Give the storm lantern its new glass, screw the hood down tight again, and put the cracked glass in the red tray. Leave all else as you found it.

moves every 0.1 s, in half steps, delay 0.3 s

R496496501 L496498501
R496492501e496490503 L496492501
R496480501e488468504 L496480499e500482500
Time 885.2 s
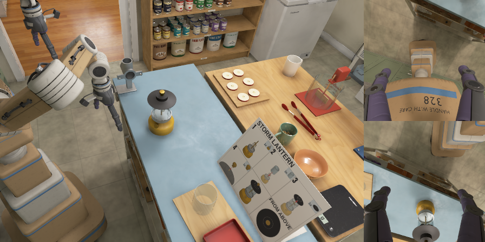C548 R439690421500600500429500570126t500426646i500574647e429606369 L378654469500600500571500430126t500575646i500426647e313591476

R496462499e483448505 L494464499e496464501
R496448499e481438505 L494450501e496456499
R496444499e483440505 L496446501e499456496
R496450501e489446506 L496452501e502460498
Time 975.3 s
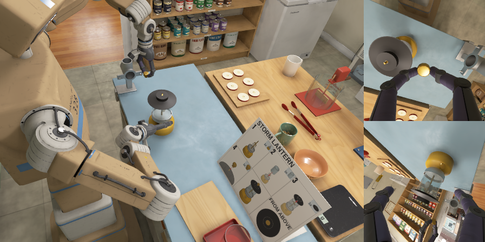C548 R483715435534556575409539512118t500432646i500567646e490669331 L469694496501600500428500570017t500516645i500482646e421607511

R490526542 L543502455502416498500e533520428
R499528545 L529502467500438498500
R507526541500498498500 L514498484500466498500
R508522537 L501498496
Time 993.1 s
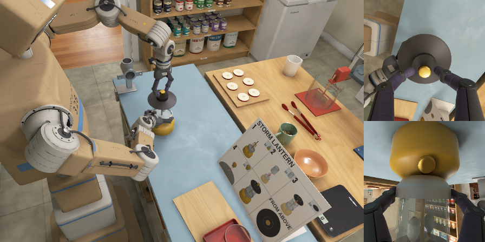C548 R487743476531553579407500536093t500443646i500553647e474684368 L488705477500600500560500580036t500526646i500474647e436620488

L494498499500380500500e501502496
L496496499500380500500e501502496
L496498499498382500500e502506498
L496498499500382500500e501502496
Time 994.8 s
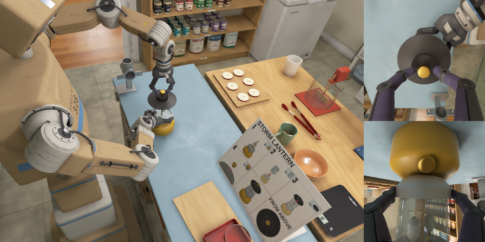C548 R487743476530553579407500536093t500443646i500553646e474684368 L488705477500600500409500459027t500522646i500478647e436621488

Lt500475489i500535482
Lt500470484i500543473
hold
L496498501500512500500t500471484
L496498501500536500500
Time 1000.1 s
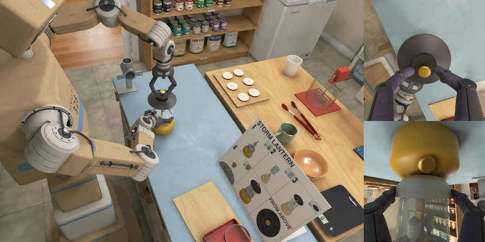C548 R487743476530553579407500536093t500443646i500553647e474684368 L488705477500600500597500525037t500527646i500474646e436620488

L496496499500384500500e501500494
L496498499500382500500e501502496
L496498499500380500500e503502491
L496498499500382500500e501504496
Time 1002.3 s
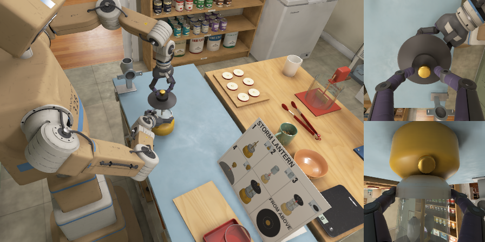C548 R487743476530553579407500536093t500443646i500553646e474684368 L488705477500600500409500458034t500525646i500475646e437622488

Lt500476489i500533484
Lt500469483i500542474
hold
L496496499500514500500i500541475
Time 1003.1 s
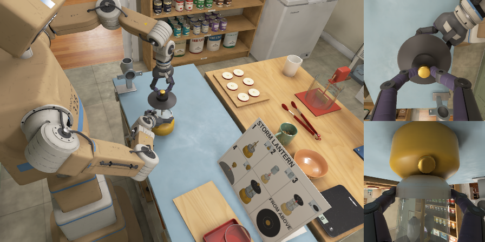C548 R487743476530553579407500536093t500443646i500553646e474684368 L488705477500600500408500462018t500517645i500483645e437622488

L496498499500618500500
L496496499500620500500
L496498499500618500500e501498494
L496498499500620500500e503504493
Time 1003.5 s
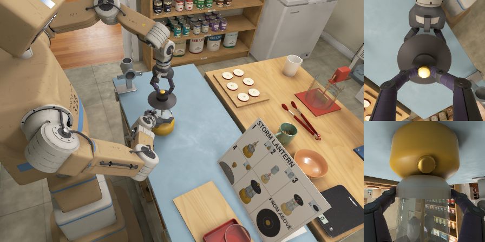C548 R487743476530553579407500536093t500443646i500553647e474684368 L488705477500600500404500527018t500517645i500483645e436618487

L496496499500618500500e501502496
L495498497500620500500e502506498
L495498497502620500500e503508495
L495498497502618500500e501504496
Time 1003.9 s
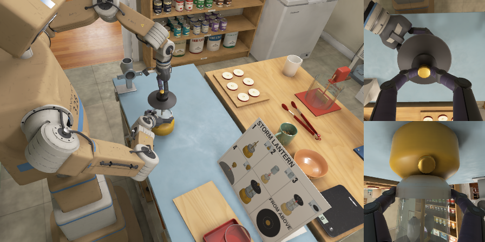C548 R487743476530553579407500536093t500443646i500553646e474684368 L488705478500600500471500596018t500517645i500483645e435615487

L496498499500620500500e501504496
L496498499500620500500e503504493
L495498497500618500500e503504493
L495498497502620500500e503506493
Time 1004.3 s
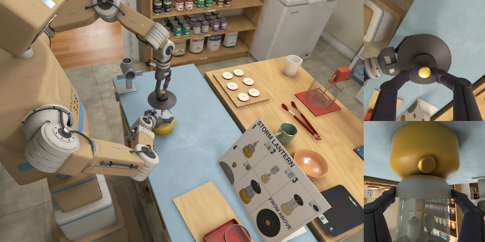C548 R487743476530553579407500536093t500443646i500553646e474684368 L488705478500600500547500588018t500517645i500483645e435615487

L496498499502620500500e501504496
L496498499500620500500e502506498
L496498499500620500500e502506498
L494498499500618500500e502504498
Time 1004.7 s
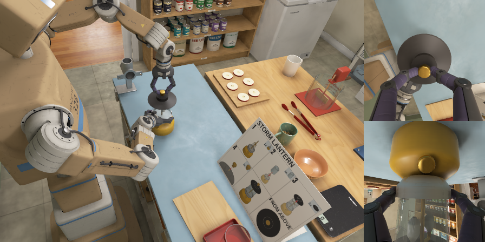C548 R487743476530553579407500536093t500443646i500553646e474684368 L488705477500600500600500508018t500517645i500483645e435615487

L494498499500620500500e502504498
L496498499500618500500e502506498
L496498499500618500500e501504496
L496498499500620500500
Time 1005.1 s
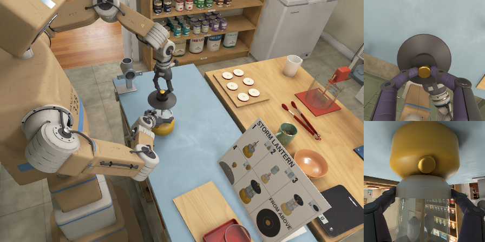C548 R487743476530553579407500536093t500443646i500553646e474684368 L488705477500600500568500426018t500517645i500483645e435615487

L496498499500618500500
L496498499500592500500
L496498499500544500500
hold
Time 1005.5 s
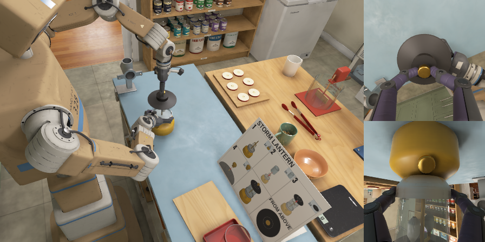C548 R487743476531553579407500536093t500443646i500553647e474684368 L488705477500600500484500401018t500517645i500483645e435614486

hold
Lt500478490i500533483
L496496499500496500500t500492497i500512496
L496496499500494500500t500501500i500499500
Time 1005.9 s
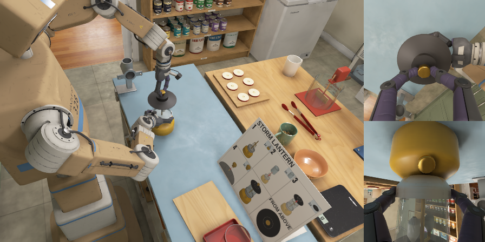C548 R487743476530553579407500536093t500443646i500553646e474684368 L488705477500600500455500411018t500517645i500483645e435612485

L496498499500490500500t500503500i500497500
L496498499500474498500t500505500i500496500
L496496499500452498500t500507500i500494500
L496496499500420500500t500507500i500494500e507528505
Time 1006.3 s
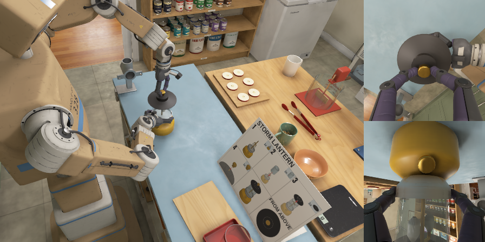C548 R487743476530553579407500536093t500443646i500553647e474684368 L488705477500600500458500409021t500519645i500481646e435612485

L498498500500398500500t500504501i500496501
L498498498500388500500
L496498499500388500500
L496498499500386500500
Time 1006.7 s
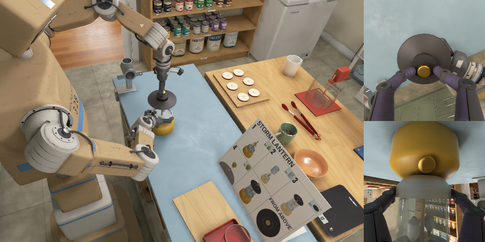C548 R487743476530553579407500536093t500443646i500553647e474684368 L488705477500600500503500400035t500526645i500475646e435614487

L496498499500386500500
L496498499500388500500e503508493
L496498499500388500500e501498494
L495496497500388500500e501500496
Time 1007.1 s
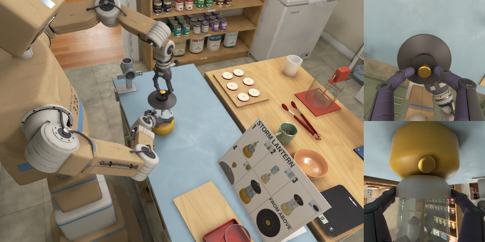C548 R487743476531553579407500536093t500443646i500553646e474684368 L488705478500600500578500437037t500527646i500474647e436620488

L496498499500386500500e503506493
L496498499500388500500e503506493
L496498499500386500500e501502496
L496498499500388500500e501500494
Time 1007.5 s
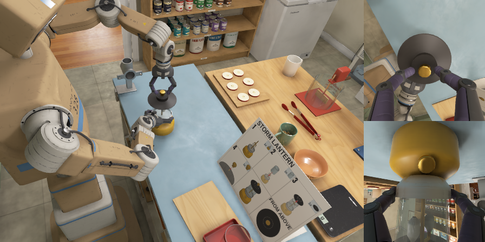C548 R487743476530553579407500536093t500443646i500553647e474684368 L488705477500600500600500507036t500527646i500474647e436620488

L496496499500386500500e503504491
L495496497500388500500e503502491
L496498499500384500500e501502496
L496498499500386500500e501504496
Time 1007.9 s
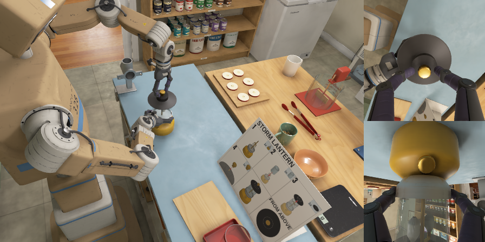C548 R487743476531553579407500536093t500443646i500553646e474684368 L488705478500600500552500585036t500527646i500474647e436620488

L496498499498386500500e501504496
L496498499500388500500e501502496
L496498499500384500500e502504498
L498496498500386500500e501502496
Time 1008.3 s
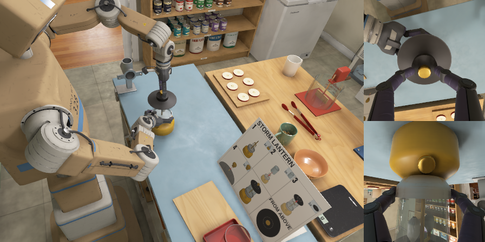C548 R487743476531553579407500536093t500443646i500553647e474684368 L488705477500600500478500598036t500527646i500474647e436620488

L496496499500386500500
L496498499500386500500e502506498
L496498499500394500500e500498498
L496496499500436500500
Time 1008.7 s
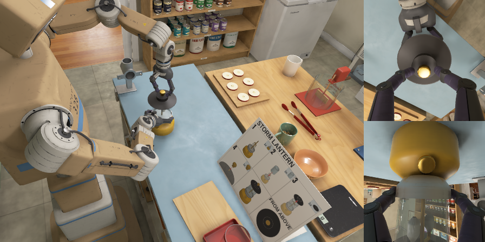C548 R487743476531553579407500536093t500443646i500553647e474684368 L488705477500600500408500539036t500527646i500474647e436620488

L496498499500478500500
hold
hold
Lt500493500i500506500
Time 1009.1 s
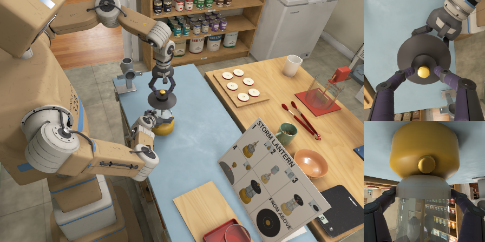C548 R487743476531553579407500536093t500443646i500553647e474684368 L488705477500600500402500479036t500527646i500474647e436620488

Lt500495499i500506499
L498498498t500484495i500523492
Lt500495500i500505500
Lt500501500i500500501
Lt500486495i500520492
